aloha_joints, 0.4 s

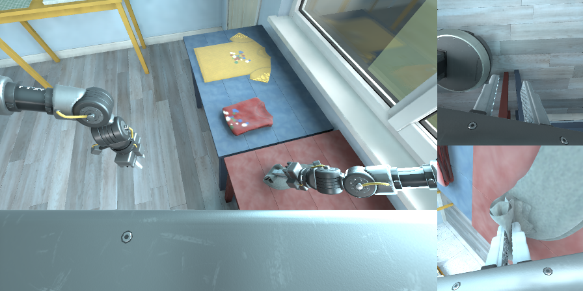R joints 53 58 -120 113 9 -21 -35, 371 -245 834, 38 52 -77, -47 -61 -64, 8. L joints 86 44 -121 120 -61 -19 72, 390 301 923, 0 0 -100, 100 0 0, 34. Torso joints 873. Base. Head 0 61. Camera 115 0 1550, 48 0 -88, 0 -100 0
[1.493, 0.771, -2.108, 2.099, -1.072, -0.338, 1.253, 0.31, 0.921, 1.014, -2.100, 1.969, 0.148, -0.363, -0.611, 0.07, 0.873, 0.000, 0.000, 0.000, 0.001, 1.071]

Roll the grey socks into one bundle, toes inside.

[1.492, 0.771, -2.109, 2.099, -1.072, -0.339, 1.253, 0.31, 0.720, 1.103, -2.099, 1.846, 0.469, -0.054, -0.776, 0.30, 0.873, 0.000, 0.000, 0.000, -0.001, 1.071]
